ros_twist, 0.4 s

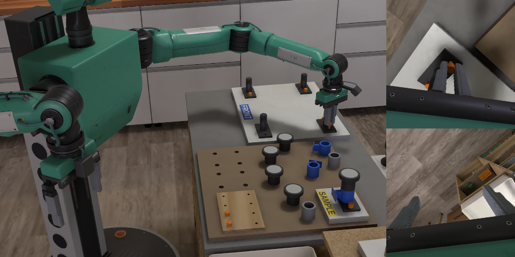R 424 -511 331, 0 0 -100, 0 100 0, 110. L 684 505 61, 0 -1 -100, -48 -88 0, 13. Base. Camera 1037 -1128 942, -42 77 -48, 89 46 -5

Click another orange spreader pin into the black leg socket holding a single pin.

right_twist: {linear: {x: -0.001, y: -0.001, z: 0.000}, angular: {x: 0.00, y: 0.00, z: 0.00}}
right_gripper: {position: 0.110}
left_twist: {linear: {x: -0.002, y: -0.003, z: -0.052}, angular: {x: 0.00, y: 0.00, z: 0.00}}
left_gripper: {position: 0.001}
cmd_vel: {linear: {x: 0.000, y: 0.000}, angular: {z: 0.000}}
